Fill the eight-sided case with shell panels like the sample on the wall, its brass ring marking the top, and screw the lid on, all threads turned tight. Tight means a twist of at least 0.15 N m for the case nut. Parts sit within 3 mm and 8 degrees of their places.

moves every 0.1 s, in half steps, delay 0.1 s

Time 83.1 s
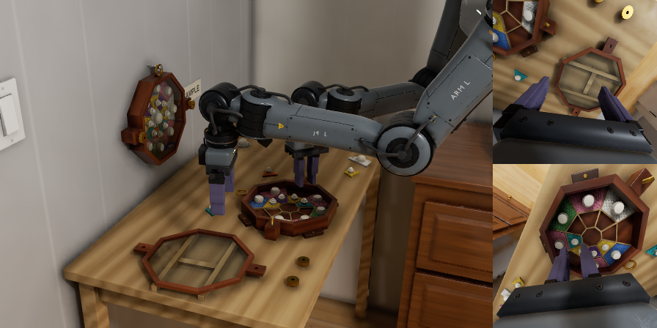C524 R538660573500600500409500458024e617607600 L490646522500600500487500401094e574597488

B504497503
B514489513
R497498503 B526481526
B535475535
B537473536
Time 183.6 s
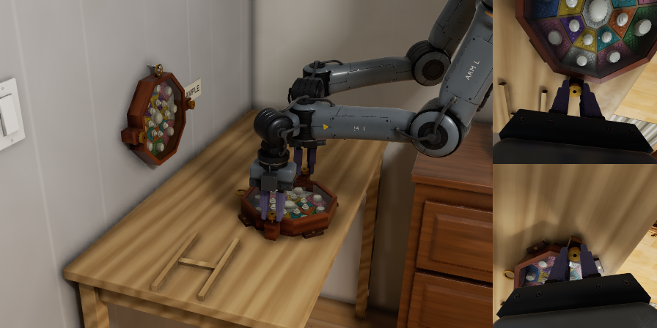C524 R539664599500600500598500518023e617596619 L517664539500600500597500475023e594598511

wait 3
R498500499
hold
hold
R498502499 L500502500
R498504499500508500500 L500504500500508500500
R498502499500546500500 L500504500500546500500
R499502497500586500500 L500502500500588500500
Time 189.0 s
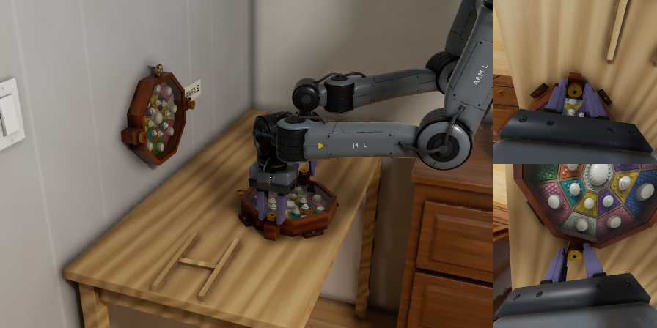C524 R539665598501600500406501467033e628599609 L517665539500600500402500521033e595600499

R499500502497386501500 L501500503500388500500
R500500500500388500500 L501500503500388500500
R500500500500388500500 L500500500499386502500
R499500502500386500500 L500500500497386501500
R499500502500386500500 L500500500500388500500
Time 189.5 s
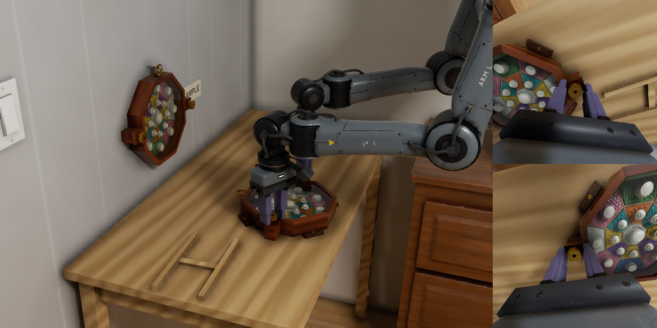C524 R539665599500600500477500403033e628599611 L517665539500600500430500429033e599600501

R500500500500388500500 L497498501500388500500
R500500500498388499500e472492517 L499500502500386500500
R497500501499386497500 L499500502500386500500
R497500501500386500500 L499500502500388500500
R500500500500386500500 L499500497498388499500
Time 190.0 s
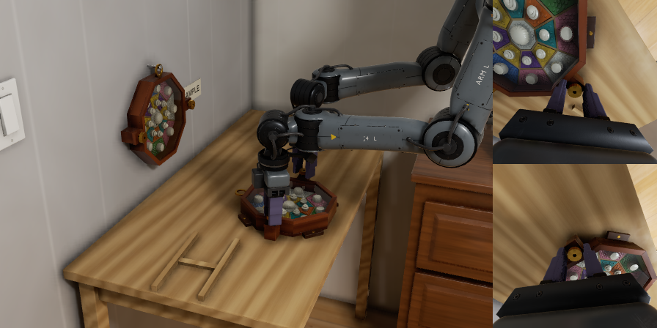C524 R539665599500600500584500445033e620597617 L517665539500600501542501409033e598600505

R503500499501388498500 L501500498498386499500
R498498499500388500500 L497500501500386500500e484490535
R498500499498388499500 L498500499500388500500
R499500502499388497500 L501500503498388499500
R500500500500388500500 L500500500498388499500e487488532
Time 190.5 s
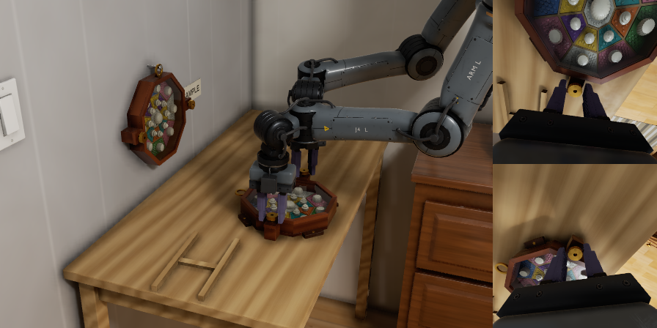C524 R539665599499600500592500540033e611592626 L517665539500600501599500486033e595598512

R500500500500386500500 L500500500500386500500e493494517
R503500499501390498467 L503502499500390500467e499498504
R500500500498426499500 L501500498498426499500e499500497
R498500499498472499500 L498500499500472500500
L500500500
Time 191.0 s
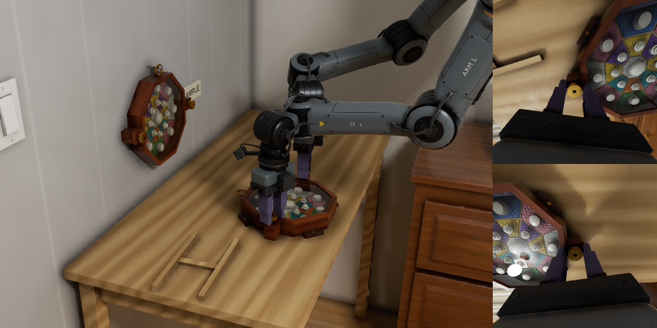C524 R539665599500600500516500599029e603586635 L517665539500600500566500575025e593596517

hold
hold
hold
hold
R500500500500550500500 L500500500500548500500
R501500498500598500500e526524472 L500500500500598500500
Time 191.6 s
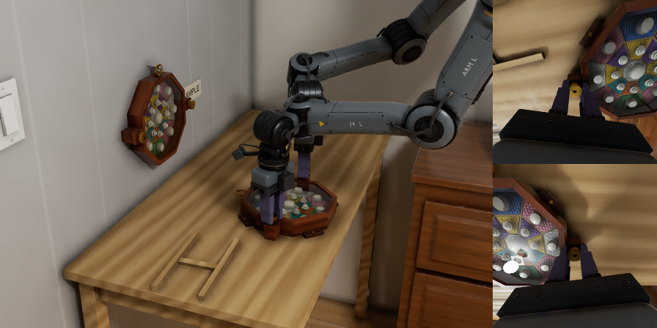C524 R539665599500600500522500598023e603586634 L517665539500600500569500572023e593596517

R499500497499612502500 L500500500500614500500
R499500497500614500500 L500500500500616500500
R498500499500616500500 L500500500500616500500
R499500497500614500500e539528455 L500500500500614500500
R499500497500614500500 L500500500500614500500
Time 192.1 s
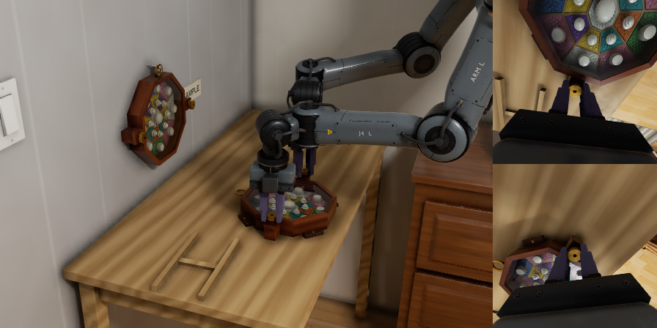C524 R539665599500600500597500526023e611592626 L517665539500600500596500472023e597599507

R499500497500614500500 L500500500500614500500
R499500497500614500500 L500500500500614500500
R499500497500614500500 L500500500500614500500
R499500497500616500500 L500500500500614500500
R499500497500614500500 L500500500500612500500
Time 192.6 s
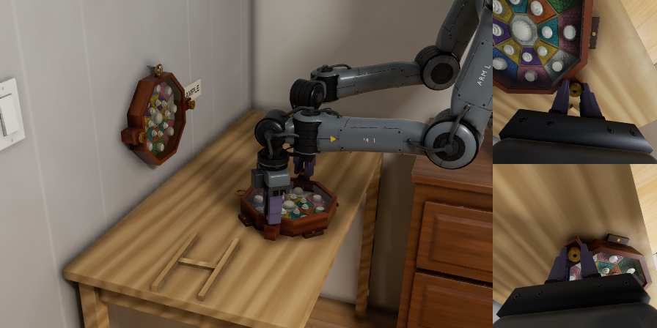C524 R539665599500600500566500425023e621598616 L517665539500600500517500401023e599600502

R499500497500614500500 L500500500500612500500
R499500497500616500500 L500500500500614500500
R499500497500614500500 L500500500500614500500
R499500497500614500500 L499500502500614500500
R499500497500614500500 L499500502500612500500
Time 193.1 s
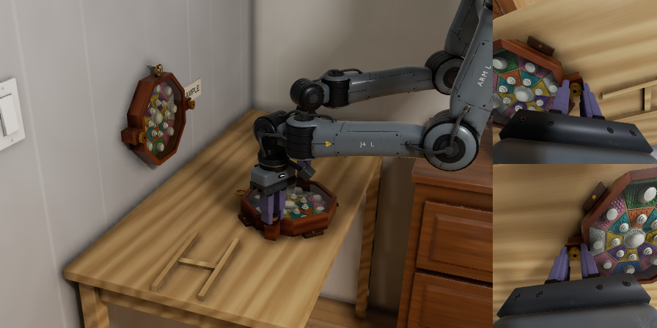C524 R539666599500600500462500407023e627599611 L517665539500600500419500441023e597600500

R499500497500614500500 L499500502500612500500
R499500497500614500500 L499500502500614500500
R499500497500614500500 L499500502500614500500
R499500497500614500500 L497500501500614500500e455486484
R499500497500614500500 L497500501500614500500
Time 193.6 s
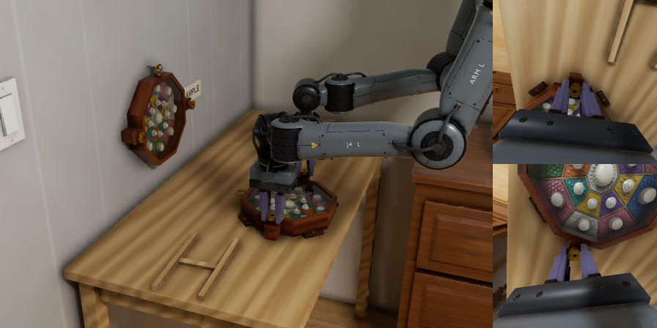C524 R539666599500600500400500492023e628599608 L517665539500600500411500546023e590598498

R498500499500614500500 L499500502500612500500
R498500499500614500500 L499500502500612500500
R498500499500614500500e481494482 L499500502500614500500
R499500497500606500500 L500500500500606500500
R499500497500564500500 L500500500500564500500
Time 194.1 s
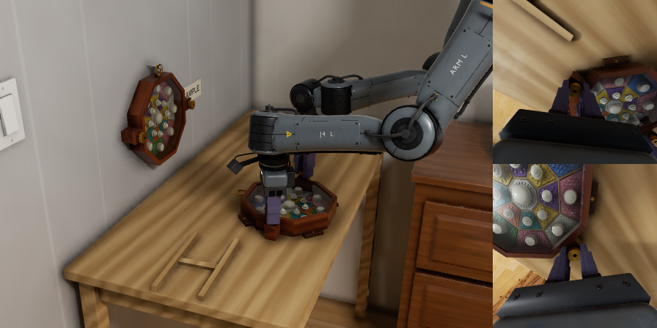C524 R539666599500600500448500585023e624598603 L517665539500600500500500600023e576593491

R499500497500522500500 L500500500500520500500
hold
hold
R500500500500498500510 L500500500500500500510
hold
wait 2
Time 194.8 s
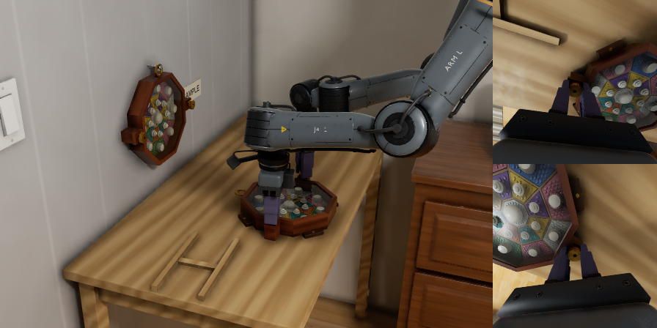C524 R539666599500600500465500594023e622597601 L517665539500600500520500598023e573591488

hold
hold
R500498500500474500500 L500500500500472500500e515508512
R500498500500428500500 L500500500500426500500
R502500501500396500500 L503502503500396500500
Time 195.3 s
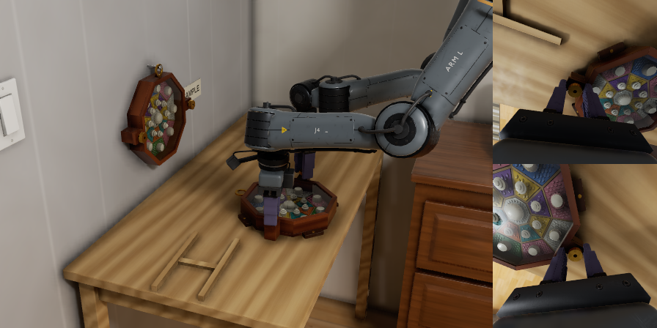C524 R539665599500600500450500586033e624598603 L516665539500600500502500600033e576593490

R500500500500386500500 L502502501500386500500
R498500499500386500500 L500500500500386500500e551522529
R500500500498386499500 L500500500500386500500
R502500501498386499500 L500500500500386500500
R500500500500388500500 L499498497498386499500
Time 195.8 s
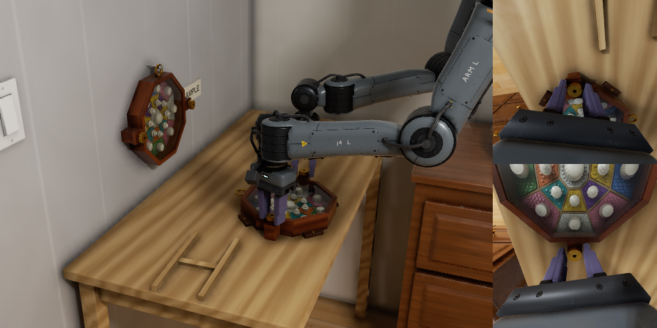C524 R539665599500600500400500506033e627599607 L517666539500600501418500557033e586597497

R500500500500388500500 L498498499497386501500
R500500500498386499500 L499500502499388502500
R500500500498386499500 L502500501499388502500
R498500499500386500500 L500500500499386502500
R497500501500388500500e485496516 L500500500500388500500
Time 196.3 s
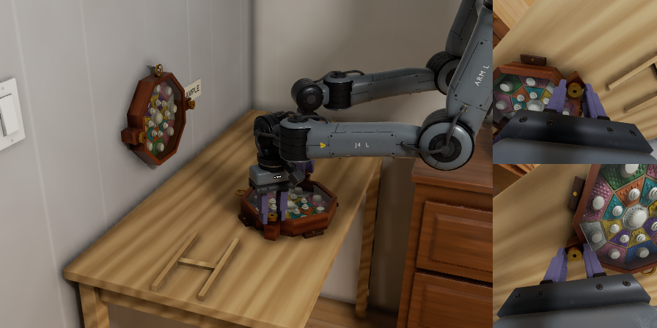C524 R539666599500600500450500413033e628600610 L517665539500600500412500452033e595600500

R499500502498388499500 L500500500500388500500
R500500500498386499500 L499500502500386500500
R501500498500386500500 L500500500500386500500
R500500500500388500500 L498500499499388502500
R499498502498386499500e465486523 L500500500499386502500
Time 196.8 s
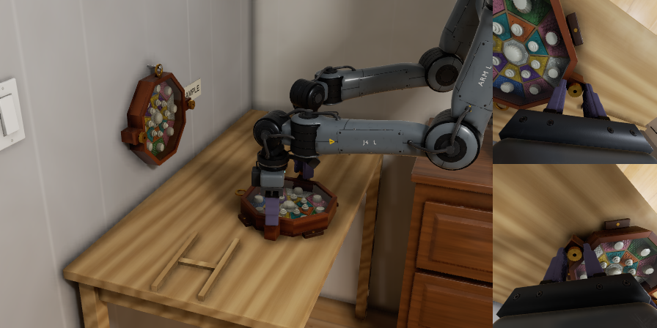C524 R539666599500600500555501417033e623598615 L517665539501600500504500400033e599600502

R500500500499386497500 L500500500500386500500
R500500500500388500500 L497498501500388500500
R500500500500388500500 L498498499498388499500
R500500500501388498500 L502500501498386499500
R498498499500388500500 L499500502500388500500
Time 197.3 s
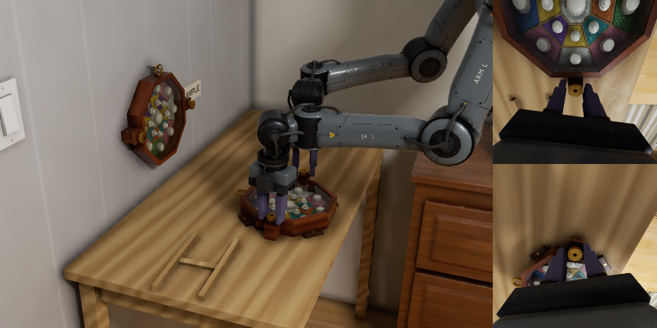C524 R539665599499600500599500513033e613594624 L517665539500600500591500459033e598599505

R500500500498386499500 L500500500500388500500
R501500503499386497500e470476533 L501500498500386500500
R500500500500386500500 L498500499500386500500
R501500498500414500467 L500500500498414499467
R500500500500460500500 L502500501498460499500
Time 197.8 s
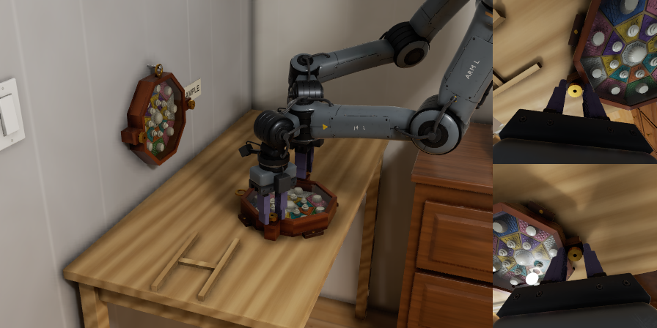C524 R539665599500600500533500594033e604587634 L517665539500600501577500563033e594597515

R500500500
R501500498
hold
hold
hold
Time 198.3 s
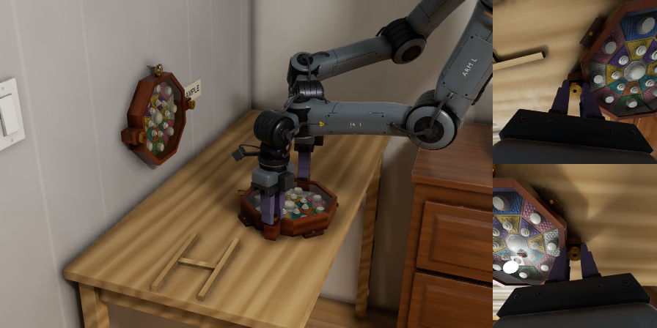C524 R539665599500600500516500599023e603585635 L517665539500600500565500576023e593596517

hold
R498500499500550500500 L499500502500550500500
R498500499500600500500 L499500502500598500500
R498500499500614500500e529526464 L500500500500614500500
R499500497500614500500 L500500500500614500500
R499500497500614500500 L499500502500614500500
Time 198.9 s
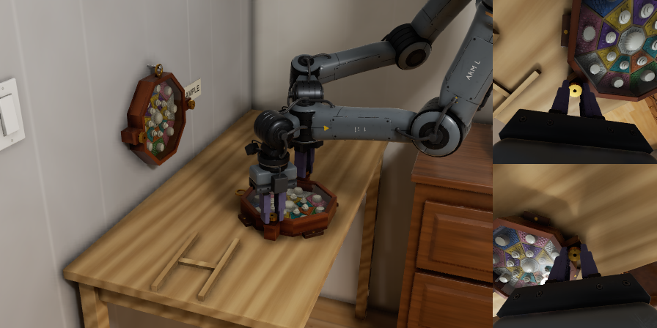C524 R539665599500600500576500565023e609590628 L517665539500600500599500516023e596599509

R498500499500616500500 L499500502500616500500
R499500497500616500500 L502500501500614500500
R499500497499616502500 L502500501500614500500
R499500497499614502500 L502500501500614500500
R499500497499614502500 L500500500500612500500
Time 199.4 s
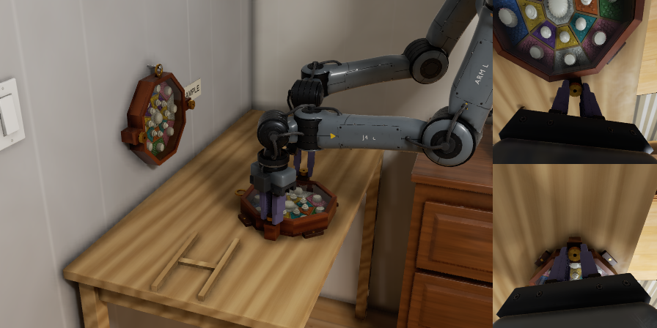C524 R539665599500600500592500461023e618596618 L517665539500600500557500418023e599600503

R499500497499616502500 L499500502500614500500
R499500497499616502500 L500500500500614500500
R499500497499616502500 L500500500500614500500
R499500497500616500500 L500500500500614500500
R499500497500616500500 L500500500500612500500
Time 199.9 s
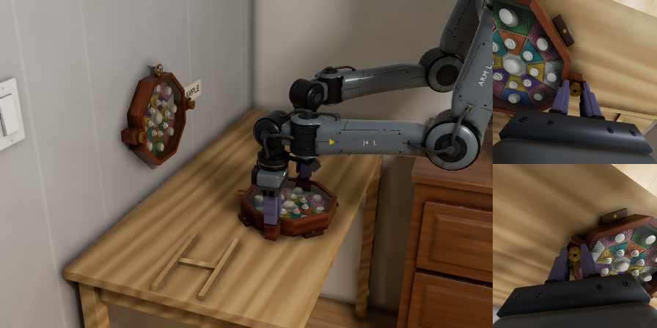C524 R539666599500600500506500400023e626599612 L517666539500600500452500412023e598600500

R501500498500614500500 L498500499500612500500
R501500498500614500500 L498500499500614500500
R501500498500616500500 L498500499500614500500
R499500497502616501500 L498500499500612500500
R498500499502616501500 L498500499500614500500e460490486
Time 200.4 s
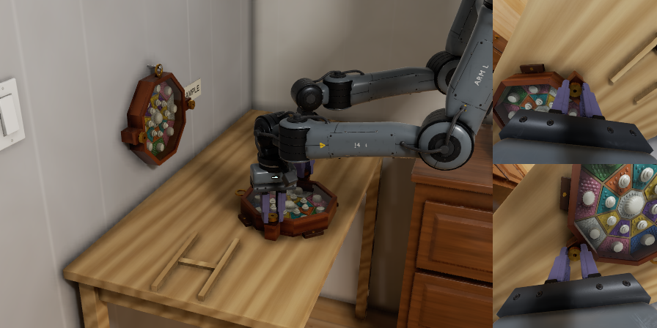C524 R539666599500600500414500450023e628599609 L517666539500600500400500503023e592599499

R498500499500616500500 L498500499500614500500
R498500499500614500500 L497500501500612500500
R498500499500614500500 L497500501500614500500
R498500499500616500500 L497500501500614500500
R499500497500616500500 L497500501500612500500
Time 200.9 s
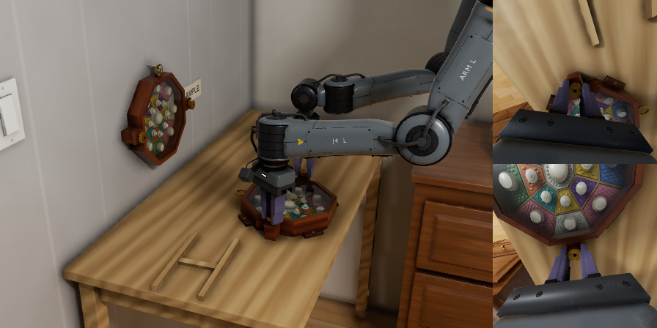C524 R539666599500600500411500545023e626599606 L517666539500600500449500586023e582595494

R499500497500606500500e483494483 L500500500500604500500e460478471
R499500497500564500500 L500500500500564500500
R500500500500522500500 L500500500500522500500
hold
hold
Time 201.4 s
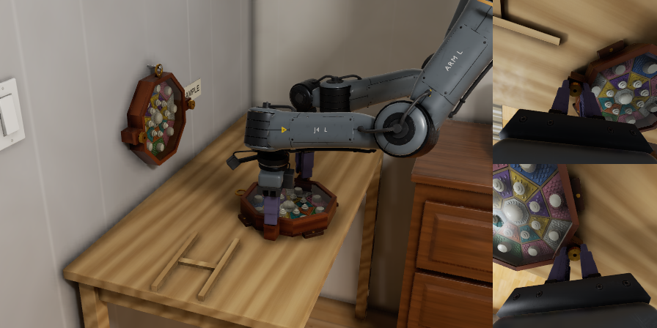C524 R539666599500600500464500593023e623598602 L517666539500600500519500598023e573591488

R500500500500500500510 L500500500500498500510
hold
hold
hold
hold
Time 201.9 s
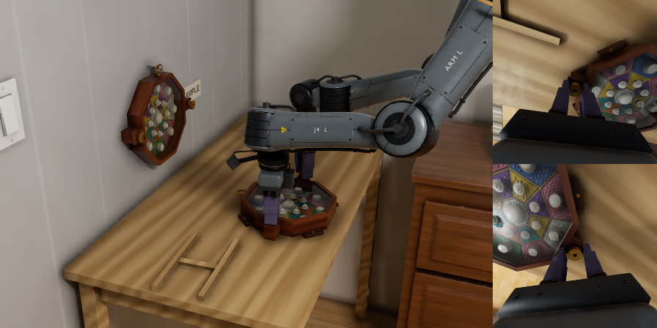C524 R539666599500600500465500594033e623598602 L517666539500600500519500598033e573591488

hold
R500498500500492500500 L500500500500492500500
R500498500500452500500 L500500500500452500500
R500500500500408500500 L501500503500408500500e537520526
R502502501500388500500 L503500503500390500500
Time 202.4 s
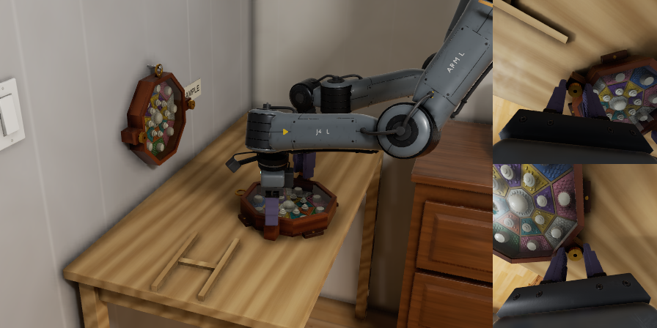C524 R539665599500600500442500581033e624598603 L516665539500600500492500600033e574592489

R502502501500386500500 L502500501500386500500
R500500500500386500500 L499500497500386500500
R500500500500386500500 L501500498500386500500
R500500500498388499500 L500500500499386502500
R500500500498388499500 L500500500499386502500
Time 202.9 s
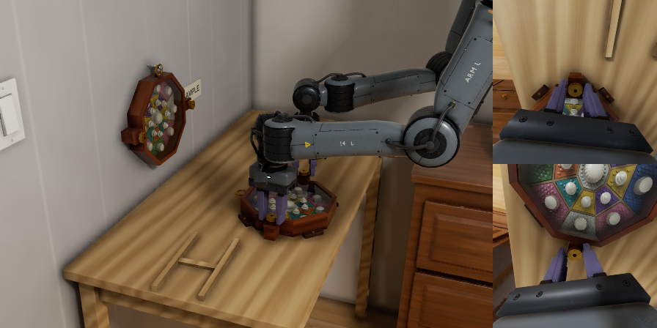C524 R539666599500600501401500483033e628599608 L517666539500600500407500537033e587597497

R498498499499386502500 L500500500500388500500
R500500500500386500500 L499500502500388500500
R499500502500388500500 L500500500498386499500
R497500501498388499500 L500498500497388501500
R500500500498386499500 L500500500499388502500
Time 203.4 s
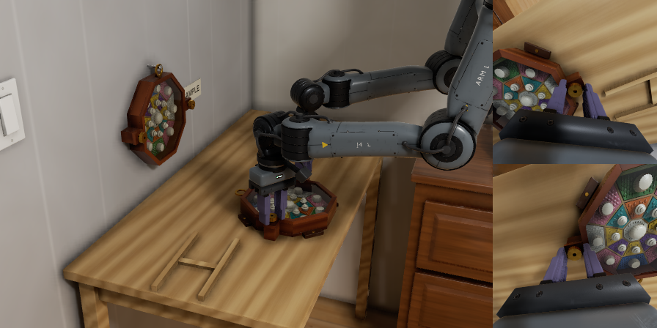C524 R539665599499600500470500404033e627599611 L517665539501600500425501434033e595599500

R503500499500386500500 L498500499499386502500
R500500500500388500500e474492518 L500500500500386500500
R498500499500388500500 L500500500500388500500
R497498501500386500500 L498500499500388500500
R502500501501386498500 L500500500500386500500
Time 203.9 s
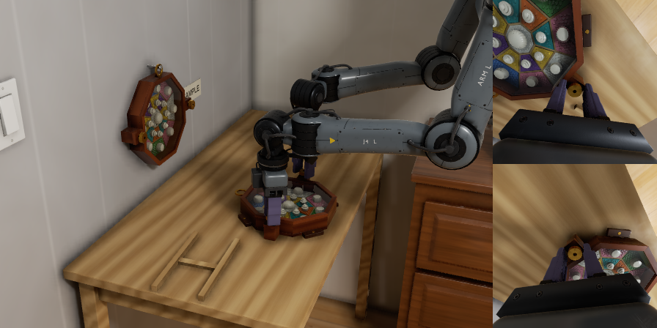C524 R539665599499600500572501431033e622598616 L517665539500600500525500403033e599600502

R500500500501388498500 L499500502499386502500
R498500499498388499500 L499500502497388501500
R500500500498386499500 L500500500498388499500
R500498500500386500500 L500498500500386500500
R500500500501388498500 L500500500500386500500
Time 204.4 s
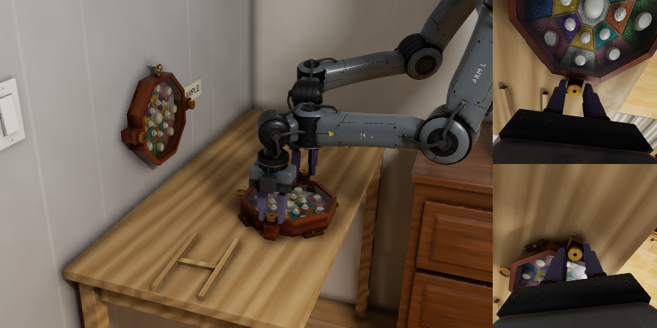C524 R539665599499600500589501545033e610591627 L517665539500600500600500491033e597599507

R500500500501388498500 L500500500500388500500
R499500502500388500500 L498500499500388500500
R500500500498394499467e479480526 L500500500498394499467
R500500500498436499500 L502500501498436499500
R500498500500480500500 L501500498498480499500
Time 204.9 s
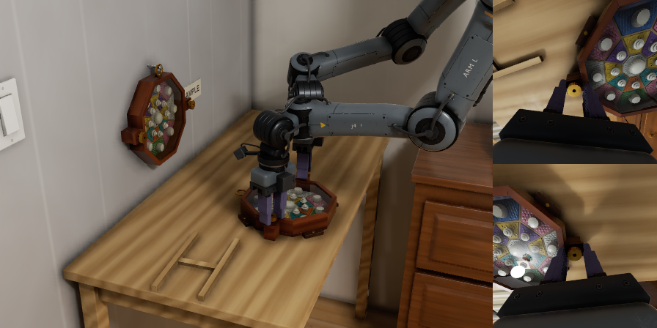C524 R539665599500600500520500598033e603586635 L517665539500600500568500573033e594597515

hold
R500500500500500500500 L500500500
hold
hold
hold
R500500500500550500500 L499500502502550501500
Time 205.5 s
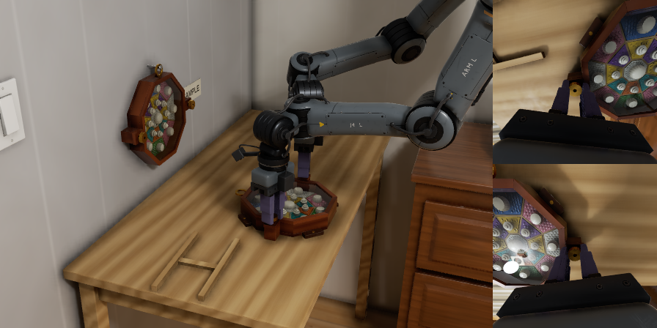C524 R539665599500600500516500599023e603585635 L517665539500600500565500576023e593596516

R500500500500598500500 L499500502502598501500
R499500497500612500500 L500500500500612500500
R499500497500616500500e531526461 L500500500500616500500
R499500497500616500500 L500500500500616500500
R499500497500616500500 L502500501500614500500
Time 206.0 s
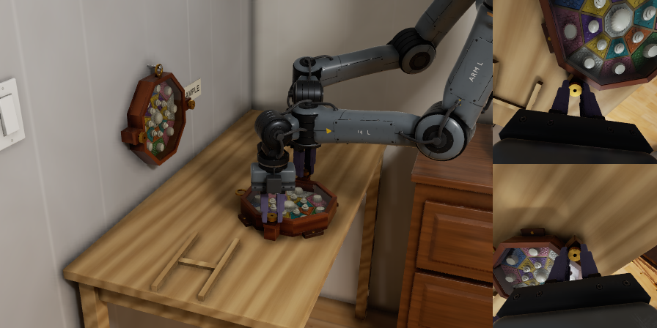C524 R539665599500600500589500547023e608590629 L517665539500600500600500493023e596599508

R497500497500616500500 L502500501500614500500
R497500497499614502500 L502500501500614500500
R499500497499614502500 L501500503500614500500
R499500497499616502500 L499500502500614500500
R497500497499616502500 L499500502500614500500
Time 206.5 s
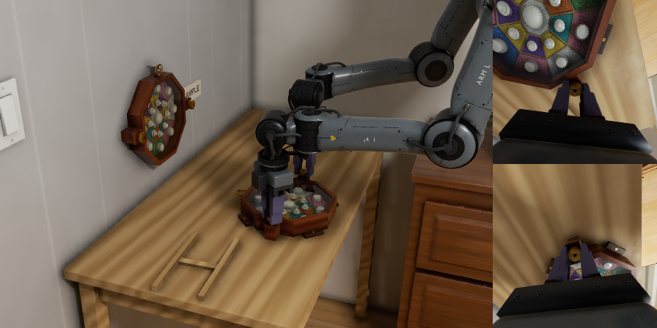C524 R539665599500600500581500442023e618596618 L517666539500600500538500408023e599600503

R497500497499616502500 L500500500500612500500
R497500497499616502500 L500500500500614500500
R497500497499614502500 L500500500500614500500
R499500497499614502500 L500500500500612500500
R499500497499616502500 L498500499500612500500
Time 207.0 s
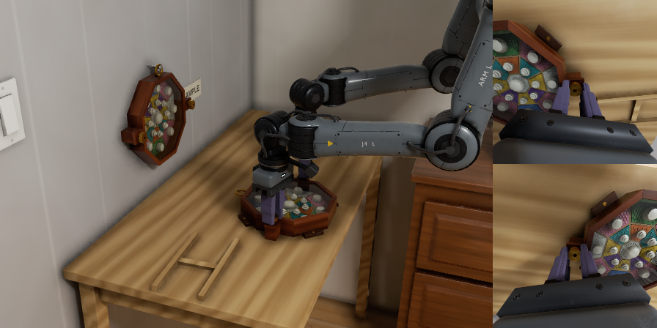C524 R539665599500600500485500401023e626599613 L517666539500600500434500425023e598600500

R498500499500616500500 L498500499500614500500
R498500499500616500500 L498500499500614500500
R498500499500616500500 L498500499500614500500
R498500499500614500500 L498500499500614500500
R500500500500614500500 L496500500500614500500e453486483
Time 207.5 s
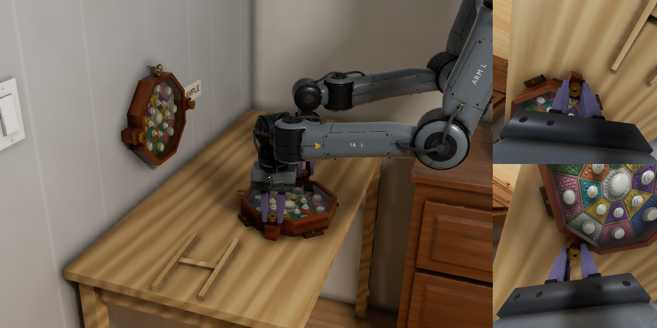C524 R539666599500600500404500471023e628599609 L517666539500600500403500525023e592599498

R500500500500612500500 L496500500499612502500
R500500500500612500500 L498500499499612502500
R500500500501614498500 L498500499500614500500
R500500500501614498500 L498500499500614500500
R500500500500606500500e483494484 L498500499500604500500e458478475
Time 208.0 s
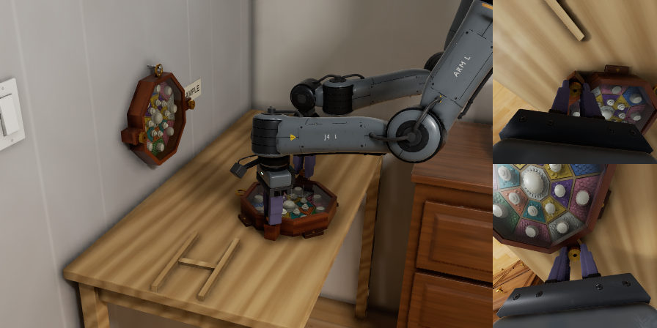C524 R539666599500600500431500572023e625598604 L517666539500600500479500598023e579594492

R500500500500564500500 L498500499500564500500
R500500500500520500500
L500500500500502500500
hold
R500500500500500500510 L500500500500500500510
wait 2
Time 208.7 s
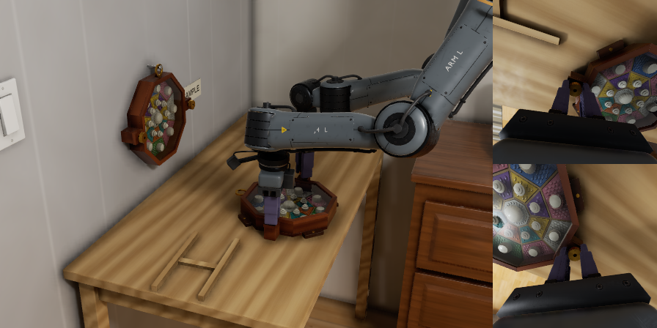C524 R539666599500600500465500594023e623598602 L517666539500600500519500598023e573591488

hold
hold
hold
R500500500500492500500 L500500500500492500500
R500500500500450500500 L500498500500450500500
